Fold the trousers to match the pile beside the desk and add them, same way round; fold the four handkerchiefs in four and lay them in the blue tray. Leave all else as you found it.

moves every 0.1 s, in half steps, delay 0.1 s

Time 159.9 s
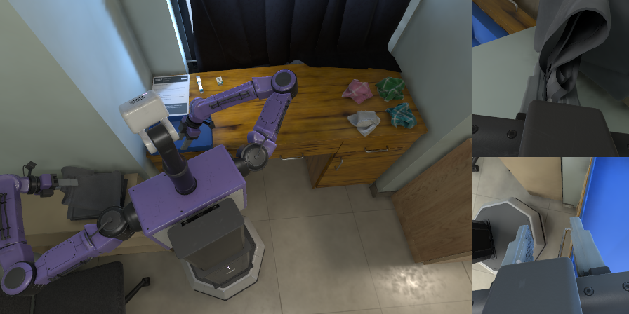C562 R432758406448582475456500590045e541691426 L329752358556576533424563485014e339713267

L457558496501500471500
L453562497502498469500
L459564497503498472500
L467562498504498476500
L478550497502500482500
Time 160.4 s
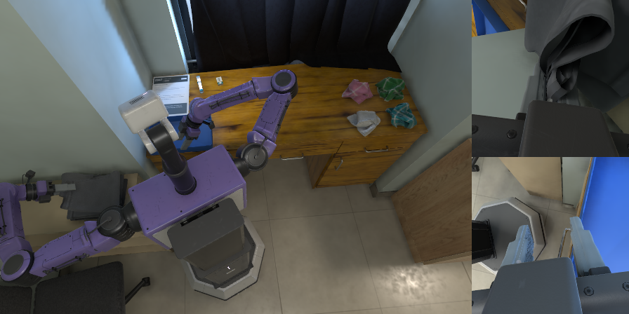C562 R432758406448582475456500590045e541691426 L321764357570563534438577485014e335714274

L485536499502500488500
L490526499501500490500
L494522500501500492500
L492520499501500492500e494508519
L492522499501500492500e495510522
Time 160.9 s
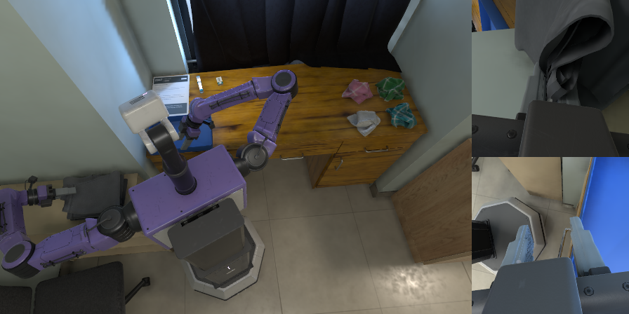C562 R432758406448582475456500590045e541691426 L317771357575556535445582486014e332715281

Re499502502 L492528499501500492500e497528516
L494532500e499534515
L494540498500500494500e503542511
L494544498501498492500e502544513
L497534497e501532511
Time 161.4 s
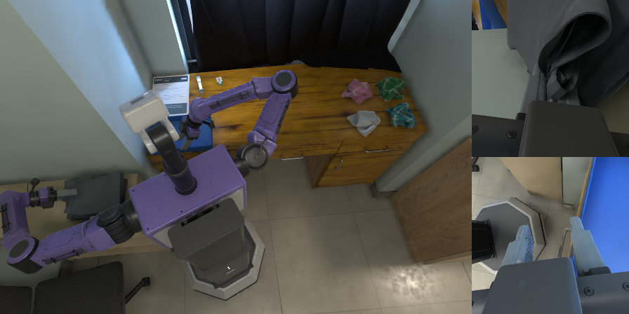C562 R432758406448582475456500590045e541692426 L316777357577553534448584486014e331719284

Le501514504
hold
hold
hold
hold
hold
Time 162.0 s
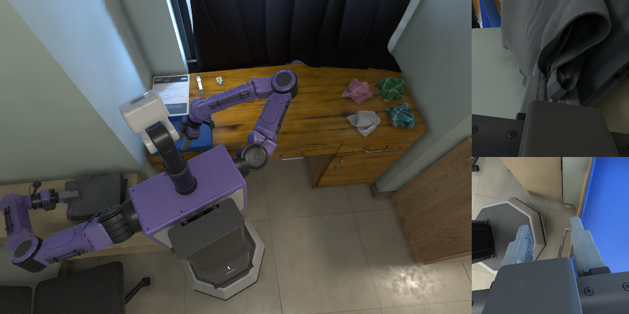C562 R432758406448582475456500590045e541692426 L315780357578551535450586486014e331723285

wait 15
L496502501
L487502500
L483504501499502502500
L481504500499502502520
L485500499
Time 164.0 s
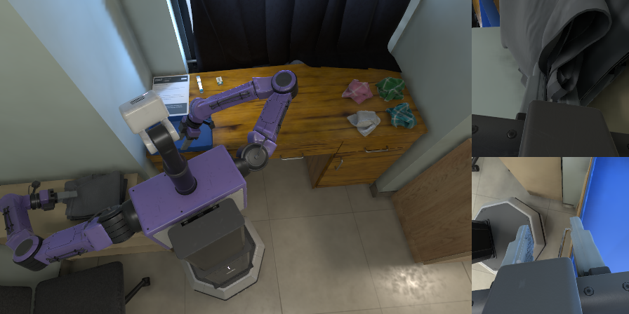C562 R432758406448582475456500590045e541692426 L314780357578551535450585487014e331724286

hold
hold
L496504501
L496502501
L494500500
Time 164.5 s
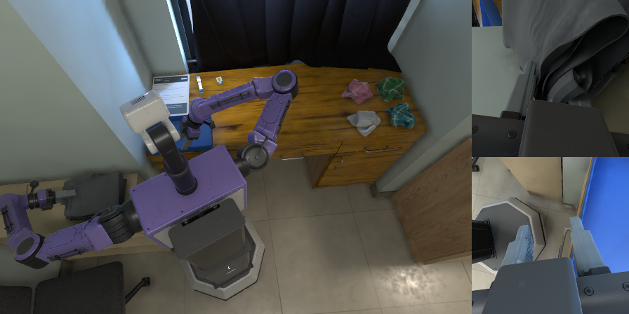C562 R432758406448582475456500590045e541692426 L313779357579551534450586487033e331725288

L484500497500500506500
L475500492499500508500
L470500490499500510500
L468500487498500512500
L466500489500500513500
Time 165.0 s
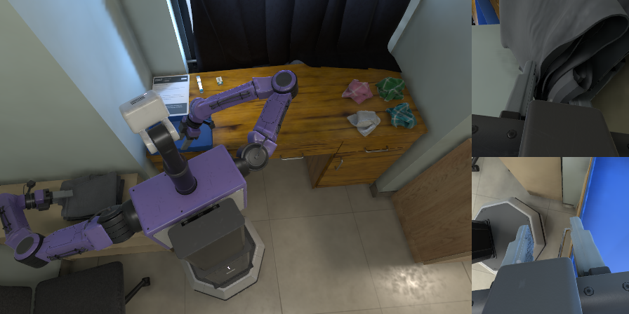C562 R432758406448582475456500590045e541692426 L309779356577554534447584486033e331725288

L466500489500500513500
L466498489500500513500
L465496491498500512500
L465496491498500512500
L466496493498500512500
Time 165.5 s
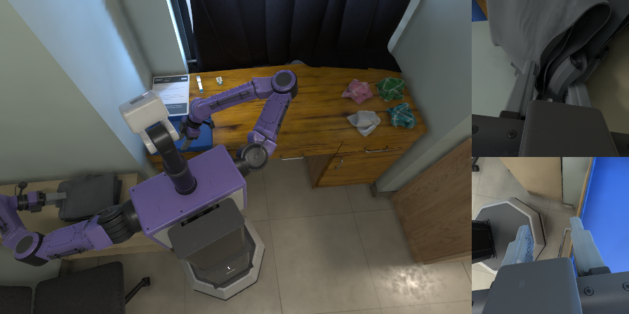C562 R432758406448582475456500590045e541692426 L301778353571562534439578486034e330724290

L466496493499500515500
L467492491499500515500
L473478491498500518500
L482462492499500521500
L489450494499500523500
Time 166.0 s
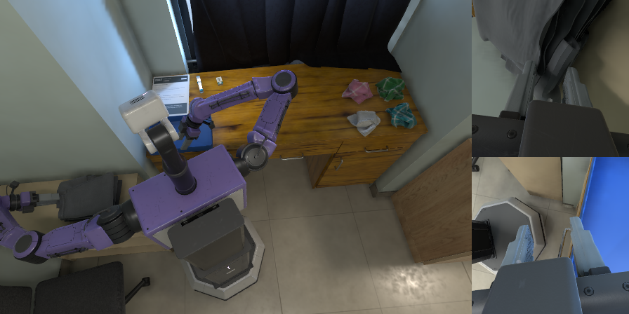C562 R432758406449582475456500590045e541692426 L295775351563570533430570485034e330722289

L494444494498498525526
L501440498496494526500
L509436505495488528500
L516432509496484530500
L520432509496482530500
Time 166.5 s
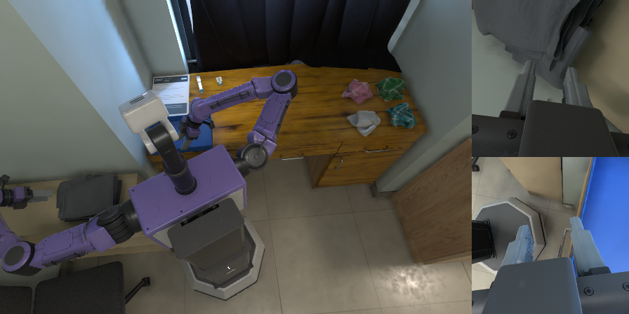C562 R432758406449582475456500590045e541692426 L295764351548581533420556480034e332715281

L520430509496480530500
L518436508495482528500
L513454506497486520500
hold
hold
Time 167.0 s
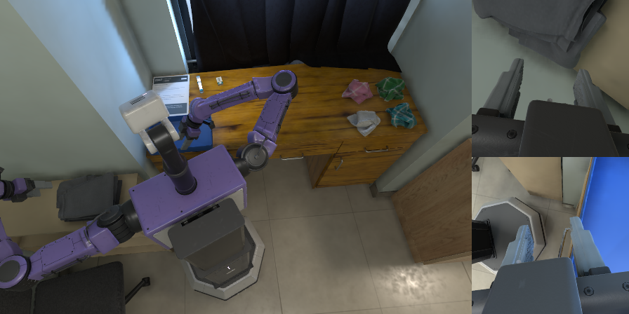C562 R432758406448582475456500590045e541692426 L298751353527590535413538468060e337706270

hold
hold
hold
L504496493494488500520
L507494485487474500500
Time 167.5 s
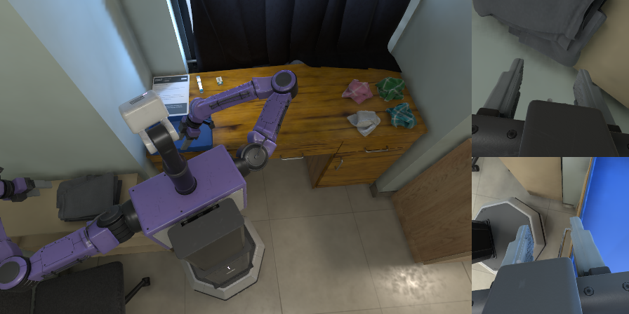C562 R432758406448582475456500590045e541692426 L298751353526590536413538467060e338706269

L508490477483464501500
L508490475482460503500
L511490474482460503500
L510490476482462503500
L510490476482462503500
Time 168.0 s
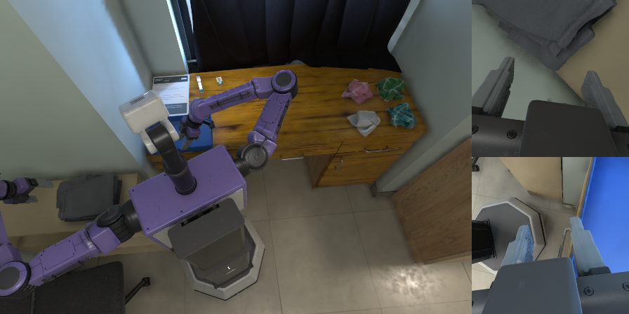C562 R432758406448582475456500590045e541692426 L300749348516594530425532442080e341703265

L508490475481462500500
L509490473481460500500
L509490473481460500500
L511490474482460503500
L511490474482462503500e509492490
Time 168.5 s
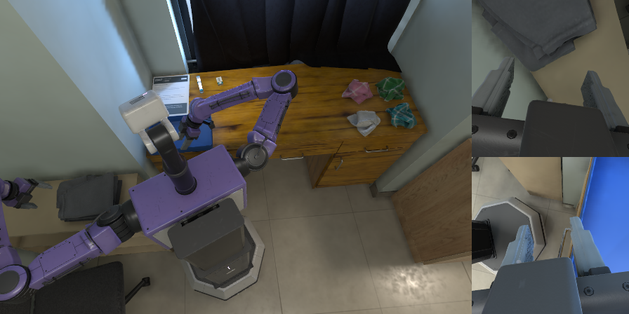C562 R432758406448582475456500590045e541692426 L302747342507598520448521417080e344698262

L511488474482462503500e507500492
L511488474482462503500e501508496
L511490474480460502500e501506496
L511490474480460502500e501504496
L513490475481460500500e498508499
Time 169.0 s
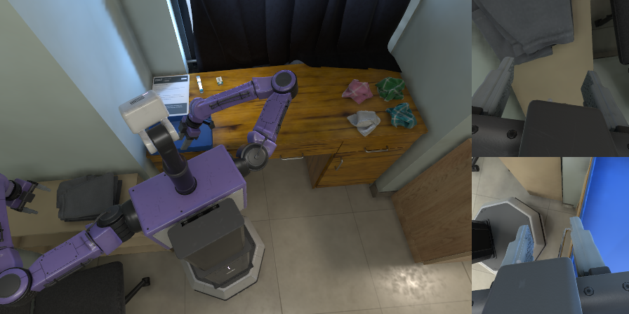C562 R432758406448582475456500590045e541692426 L305744337501600507474508404080e345698260

L513490475483460501514e501504496
L516494478490460499500e507498492
L520500479494460498500
L523502482501458496500
L525504483502458494500
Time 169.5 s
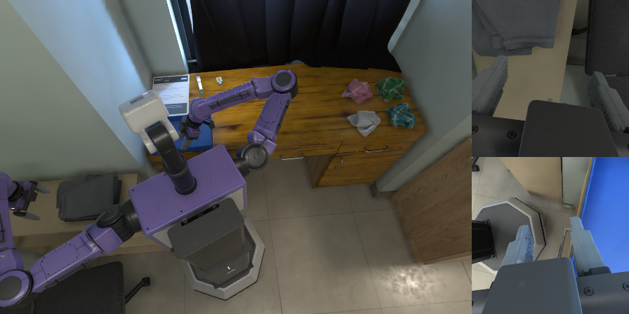C562 R432758406448582475456500590045e541691426 L308743332501600501504501400094e347697258

L524504485504456495500
L524506485504458495500
L522504484503458497500
L522504484503458497500
L521504486504458495500
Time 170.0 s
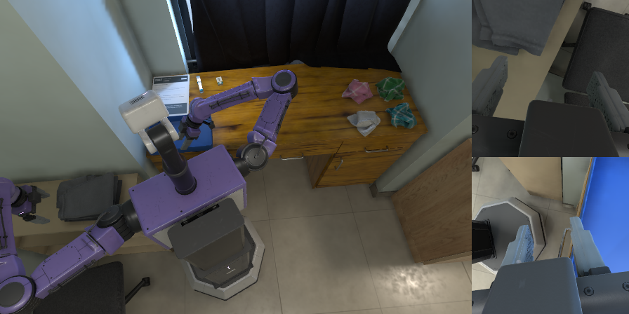C562 R432758406448582475456500590045e541691426 L313744329503600504532503405094e352695255

L521506486504458495500
L522504484504458495500
L522504484502458494500
L522504484502458494500
L522504484502456494500
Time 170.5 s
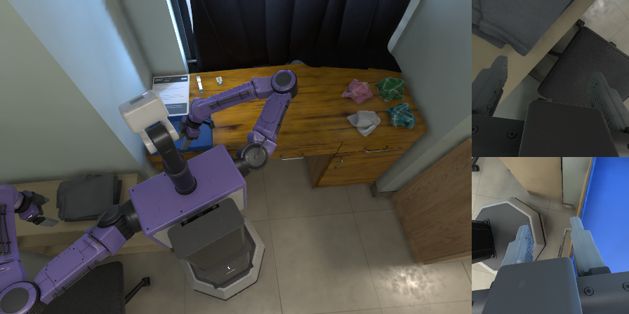C562 R432758406448582475456500590045e541691426 L317745326505600508560503420094e358691250

L522504484503456497500
L524504485503458497500
L521504486503458497500
L521504486504458495500e538478487
L521504486504458495500e540478488
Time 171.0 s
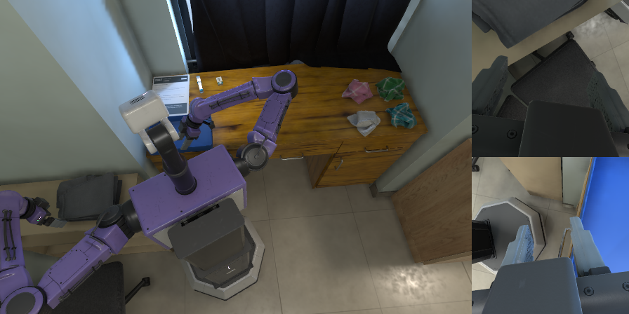C562 R432758406448582475456500590045e541691426 L322746323504599511583503444094e366688247

L522504484504458495500e537492485
L522504484504458495500e533508482
L520504484504458495500e530520478
L520506484503458497500e530524478
L520504485501460496500e526526479
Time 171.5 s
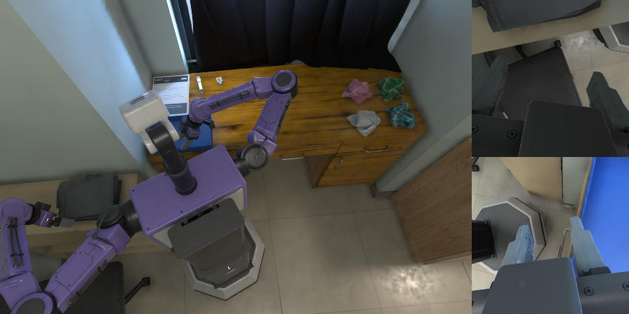C562 R432758406448582475456500590045e541692426 L327747319503599516596501472094e373687243

L516504490501472496500
hold
hold
hold
L500500500500500500500
B499500504
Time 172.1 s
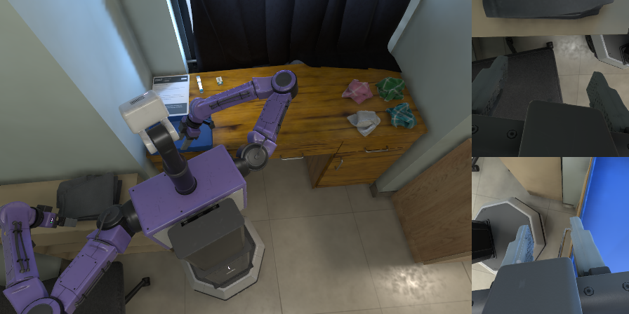C562 R432758406448582475456500590045e541692426 L329748318503598517599499488094e377690241

B499500511
B498500521
L499500497 B496500530
B495500538
B494500545
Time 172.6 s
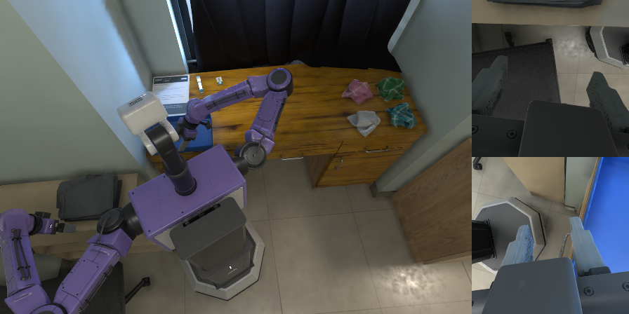C562 R427758403450582472450500587045e533692431 L330748308502599517600499494094e385690233

L501498498 B494500552
R498500499 B493500558
B492500564
L501500498 B491499570
B490499575
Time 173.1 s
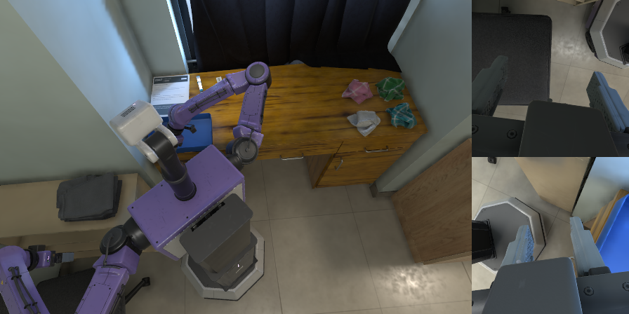C562 R414758392456582463436500576045e515691438 L336748281498599517599499513094e402690218

B490499578
B490499581
B490499584
L500500500500498500500 B489499585
B489499585
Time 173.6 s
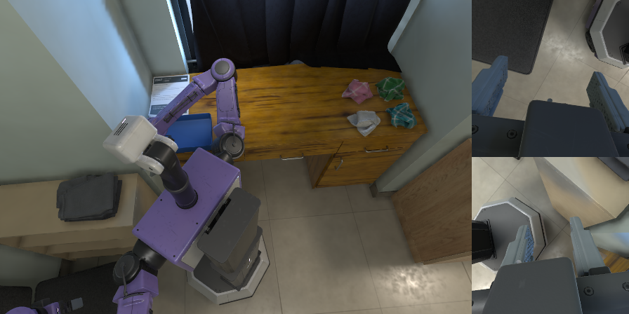C562 R398758370469582452416500555045e481691444 L356748242493598516591499541094e437690201

B489499585
B489499584
B490499581
B490499578
B491499575
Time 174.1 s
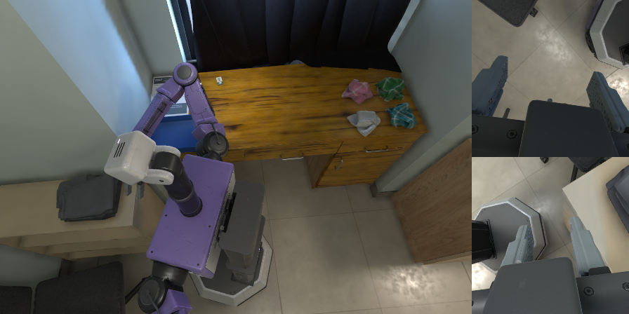C562 R389758344485582445404500526045e446691439 L388748208489598513574499567094e478690194

B491499571
B492499565
B492499559
B494499552
B495499545
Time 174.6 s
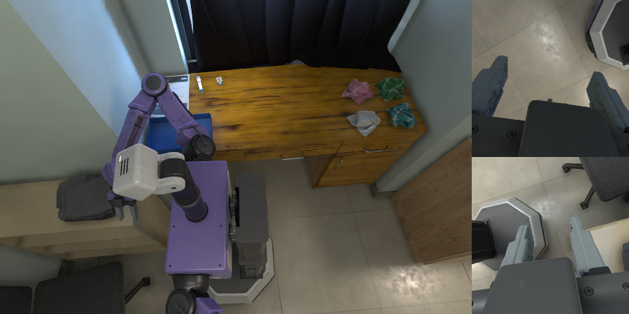C562 R388758320499582443400500501045e419691427 L421748189486598510555499584094e512690198

R499500502 L497500501 B495499537
B496500530
B497500522
B499500514
R499500502 L497500501500502500500 B499500506
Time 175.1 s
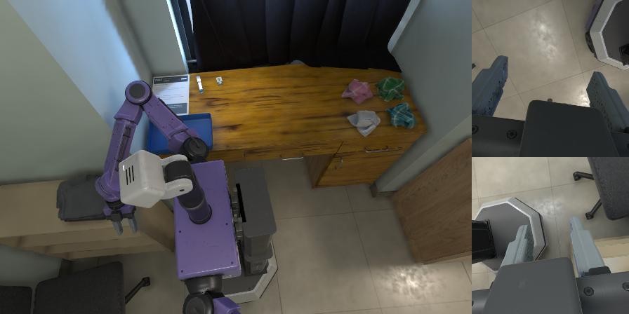C562 R390758309506582443401500488045e407691419 L440748183484598508543500590094e528690204

B495500501
R499500502 L497500501 B486500499
B477500499
B468500498
B459500498
